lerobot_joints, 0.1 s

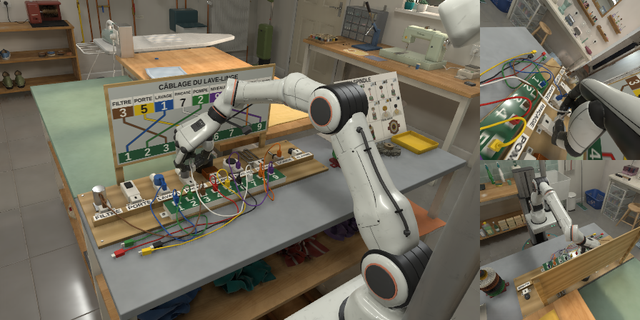R joints 0 37 74 21 76 -133, 740 131 86, 22 1 -97, 0 100 1, 0, tips 23 50 155, 27 77 157, 10 64 89, -14 60 79, -31 59 72. Torso joints 401. Base. Camera -167 578 727, 70 -50 -51, -55 -83 6
{"j1.pos": 0.4, "j2.pos": 36.6, "j3.pos": 73.7, "j4.pos": 21.2, "j5.pos": 75.7, "j6.pos": -133.2, "grip.pos": 0, "thumb_x.pos": 23.1, "thumb_y.pos": 49.9, "thumb_z.pos": 155.0, "index_x.pos": 26.7, "index_y.pos": 76.7, "index_z.pos": 157.5, "middle_x.pos": 9.6, "middle_y.pos": 64.3, "middle_z.pos": 89.0, "ring_x.pos": -14.0, "ring_y.pos": 60.0, "ring_z.pos": 79.5, "little_x.pos": -30.8, "little_y.pos": 59.0, "little_z.pos": 72.4, "t1.pos": 400.8, "forward.pos": 0.0, "left.pos": 0.0, "turn_left.pos": 0.0}

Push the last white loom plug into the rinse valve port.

{"j1.pos": 0.5, "j2.pos": 37.8, "j3.pos": 72.4, "j4.pos": 21.0, "j5.pos": 76.8, "j6.pos": -131.8, "grip.pos": 0, "thumb_x.pos": 28.3, "thumb_y.pos": 75.4, "thumb_z.pos": 141.4, "index_x.pos": 31.2, "index_y.pos": 52.4, "index_z.pos": 141.0, "middle_x.pos": 9.6, "middle_y.pos": 63.7, "middle_z.pos": 89.3, "ring_x.pos": -14.4, "ring_y.pos": 59.6, "ring_z.pos": 79.8, "little_x.pos": -30.0, "little_y.pos": 58.7, "little_z.pos": 73.0, "t1.pos": 400.7, "forward.pos": -0.1, "left.pos": 0.0, "turn_left.pos": 0.0}
